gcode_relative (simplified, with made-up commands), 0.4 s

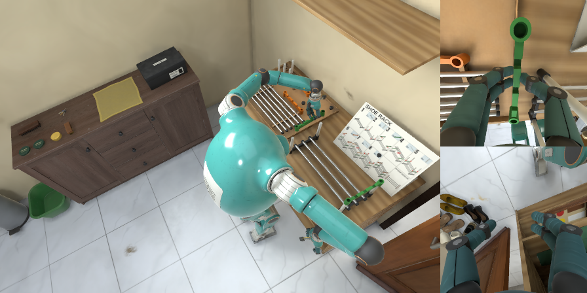R 124 -393 636, -1 2 -100, 34 94 2, 59, tips 0 -39 145, 12 37 146, -12 37 146. L 540 177 815, 2 -12 -99, -1 -99 12, 6, tips 0 17 145, 12 -6 146, -12 -6 147. Base. Camera -267 -527 2115, 14 53 -84, 88 -46 -14

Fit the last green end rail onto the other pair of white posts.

T1 G91 G1 X0.0 Y0.0 Z0.0 A0.0 B0.0 C0.0 S59.7
T2 G91 G1 X-35.0 Y-42.2 Z77.3 A-0.4 B-2.1 C0.0 S0.0
